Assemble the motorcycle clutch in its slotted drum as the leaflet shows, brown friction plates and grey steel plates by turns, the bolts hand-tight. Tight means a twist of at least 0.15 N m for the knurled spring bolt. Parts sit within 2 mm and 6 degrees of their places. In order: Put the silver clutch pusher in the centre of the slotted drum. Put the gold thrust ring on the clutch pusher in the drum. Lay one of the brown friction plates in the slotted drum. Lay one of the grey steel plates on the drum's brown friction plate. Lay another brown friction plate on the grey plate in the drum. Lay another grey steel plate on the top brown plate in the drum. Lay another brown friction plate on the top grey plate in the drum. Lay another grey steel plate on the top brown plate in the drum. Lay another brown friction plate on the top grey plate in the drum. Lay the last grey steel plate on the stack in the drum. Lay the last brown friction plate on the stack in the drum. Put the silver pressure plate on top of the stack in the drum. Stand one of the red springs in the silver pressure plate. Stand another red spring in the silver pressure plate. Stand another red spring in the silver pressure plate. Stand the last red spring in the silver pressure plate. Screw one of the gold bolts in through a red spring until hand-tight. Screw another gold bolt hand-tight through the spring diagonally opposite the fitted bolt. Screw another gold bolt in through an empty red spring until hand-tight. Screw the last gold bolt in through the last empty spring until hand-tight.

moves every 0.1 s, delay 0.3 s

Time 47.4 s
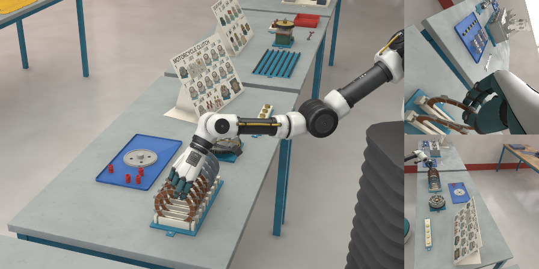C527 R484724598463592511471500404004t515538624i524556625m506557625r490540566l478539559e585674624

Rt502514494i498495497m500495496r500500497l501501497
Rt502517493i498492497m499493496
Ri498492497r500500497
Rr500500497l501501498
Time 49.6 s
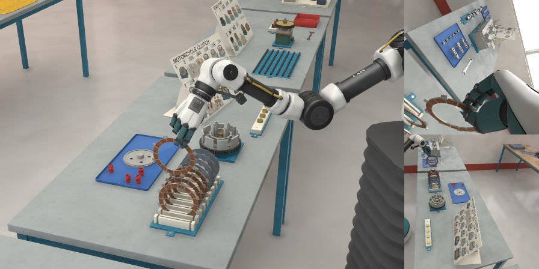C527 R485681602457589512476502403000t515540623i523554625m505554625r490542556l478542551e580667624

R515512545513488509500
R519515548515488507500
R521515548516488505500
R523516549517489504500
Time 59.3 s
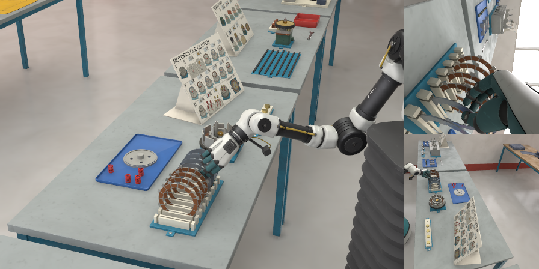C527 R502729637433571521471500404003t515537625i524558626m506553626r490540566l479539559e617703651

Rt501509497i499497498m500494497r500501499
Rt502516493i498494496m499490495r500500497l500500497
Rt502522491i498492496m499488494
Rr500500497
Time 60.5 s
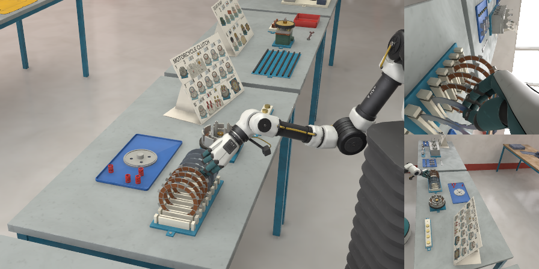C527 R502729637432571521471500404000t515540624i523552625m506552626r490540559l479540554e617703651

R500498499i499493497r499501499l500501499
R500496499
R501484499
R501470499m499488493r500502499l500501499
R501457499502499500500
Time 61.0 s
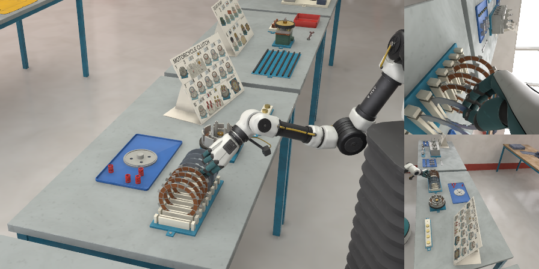C527 R501729637432571521471500404000t515540624i523552625m506552626r490541557l479540552e617703651

R501451498506497500500
R501445499512494501500
R501442500516493501500
R501444504519492501500
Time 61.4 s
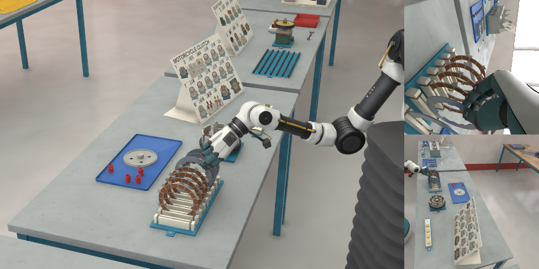C527 R501720637432571521471501404000t516540625i524552625m507551626r490543556l478542551e615702651

R502449507519492500500
R503457513520492501500
R503466518520492501500
R503479525520493502500
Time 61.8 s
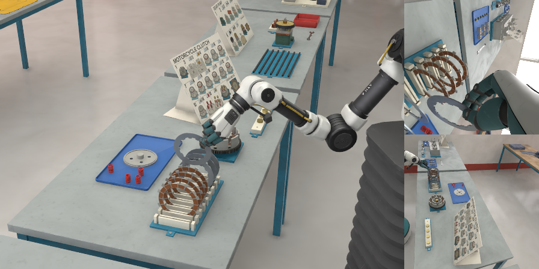C527 R501699637429565528480519404000t516540624i524553625m507551626r490543556l478542551e607698647

R504491531520494502500
R506504538520494502500
R509513543519494502500
R513518548520493502500
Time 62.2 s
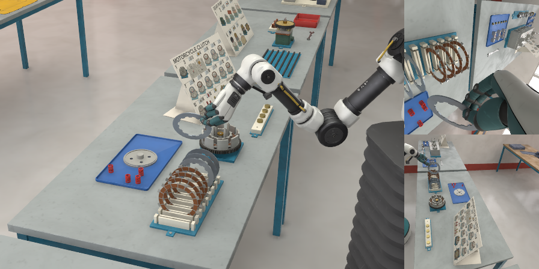C527 R502685645425555536489544411000t516540624i524553625m507551626r490543556l478542551e600693647

R516520549520492501500
R520521550519491500500
R523521550519491499500
R526521550519490499500
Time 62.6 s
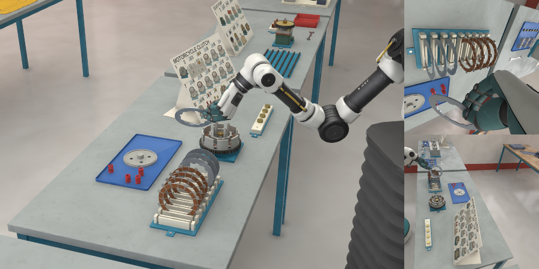C527 R504689662420543542495566425000t516540624i524553625m507551626r490543556l478542551e605695659

R528522550519490498500
R530522550518490498500
R530522549518490498500
R529522546518489497500
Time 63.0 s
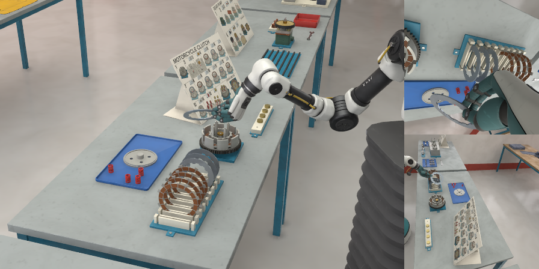C527 R512698682415532542504583444000t516540625i524553625m507551626r490543556l478542551e619695681

R527523543518490497500
R523524537518490498500
R518523530516491499500
R512519519513493499500
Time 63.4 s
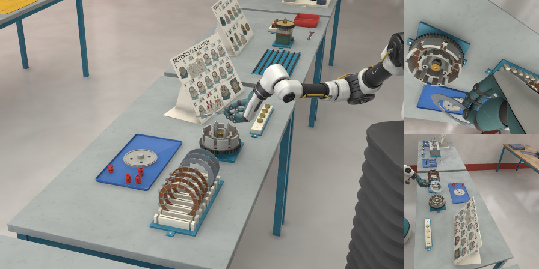C527 R523707702410525536513594467000t516540625i524553625m507551626r490543556l478542551e637681706

R506515510509496499500t502521491i498494498
R502508503505498500500
R501503500502499500500
hold
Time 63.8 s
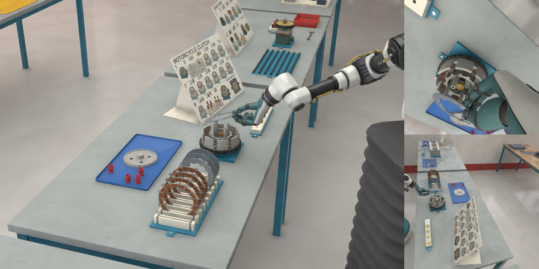C527 R530716714407520530518598490000t516540625i524553625m507551625r490543556l478542551e646670715

Ri498492497
hold
R500500500502499500500
R499502502505495501500
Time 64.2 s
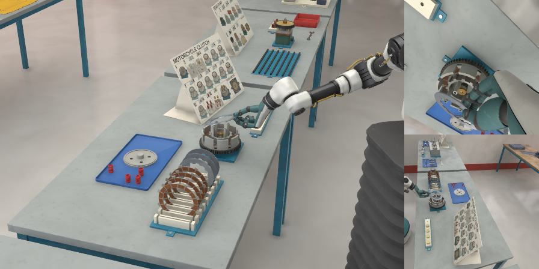C527 R531718715406519529518598495000t516540624i524554626m507551625r490543556l478542551e647673714

R499504504508492501500
R500505505510491501500
R500508504509492500500
R499512503506495498500
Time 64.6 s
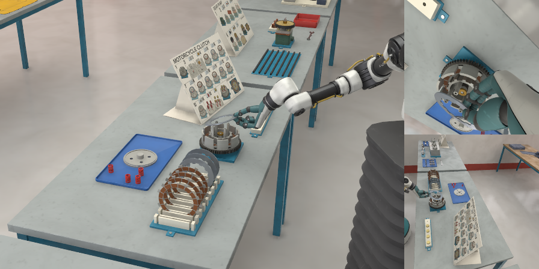C527 R531719716405518527518598498000t516540624i523554626m507551625r490543556l478542551e647674713

R498515501503497496500t500521491
R499517500500499495500
R499514499498500493500
R500508498496501492500
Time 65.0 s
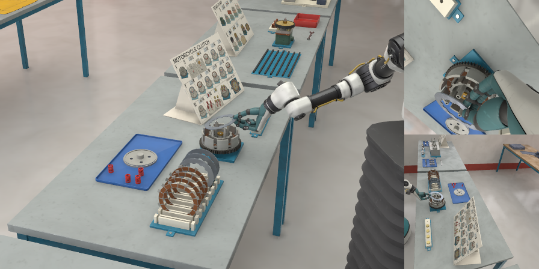C527 R531723718403516519518598510000t516540624i523554626m507551625r490543556l478542551e649677711

R500503499495502491500
R500501499493503489500
R500501499493503489500
R500500499494502490500
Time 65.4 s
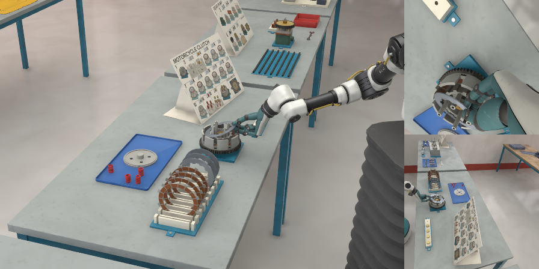C527 R530729718405525518526596509000t516540624i523554626m507551625r490543556l478542551e647681708

R500500499496501493500
hold
hold
hold
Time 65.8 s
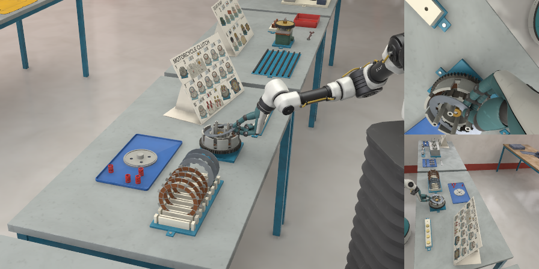C527 R530731718410539518540592499000t516541624i523554626m507551625r490543556l478542551e642680708

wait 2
Rt500510496i500496498m499494497
Rt501500500i500499500m500499500
R501498499t500498500i500502500m500502500
Rt500496500i500504500m500504500
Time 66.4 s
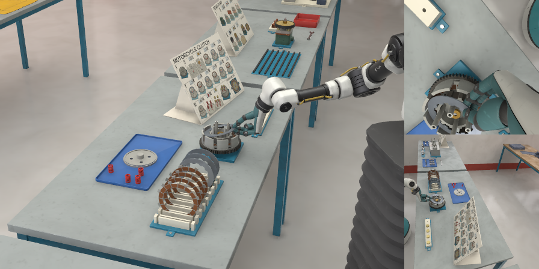C527 R530731718411542518542591498000t516541624i523554626m507551625r490543556l478542551e640679708

Rt499494500i500507500m500510500r500499502l500499501
Rt499494500i500506500m500510499r500497503l501497503
Rt499497500i500503500m500510500r500498506l500499504
Rr500499504l500499503
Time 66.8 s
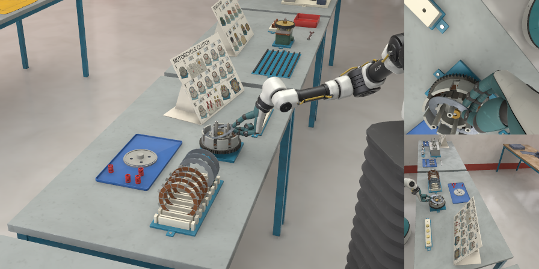C527 R530731718411542518542591498002t516538624i523557626m507554626r490543556l478542551e640679709

R500499500i500499500m500508502r500500503l500499505
Rr500500502
R501498500r500500502l501499504
R502497499r500500502
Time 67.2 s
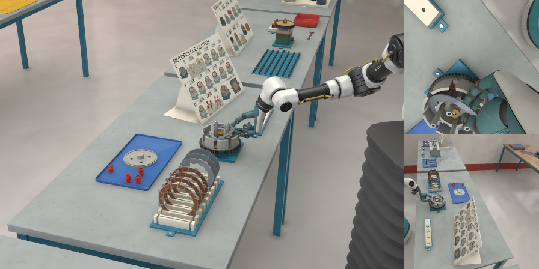C527 R531730717411542517542591498012t515533624i524561626m506560624r490541561l478540555e640679709

R504498498i500499499m500500501r500500502
R507500498r500500502
R509502498i500499499m500498500r500500502
R511504497m500498500
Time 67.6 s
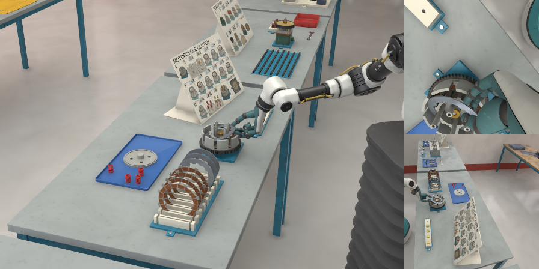C527 R531730717411542518542591498014t515533624i524561626m506565625r490541564l479539559e641678709

R511504496m500497500
R511504496i500500501
R511503497
R511502497
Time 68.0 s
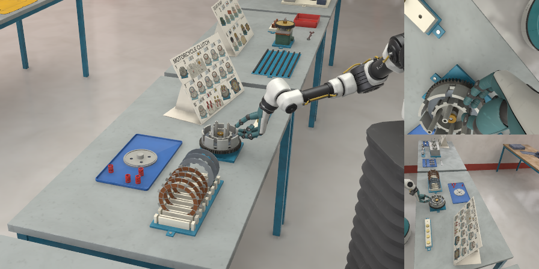C527 R535732717411542518542591498013t515533624i523560625m506563626r490540566l479539559e643677711

R508500497
hold
hold
hold
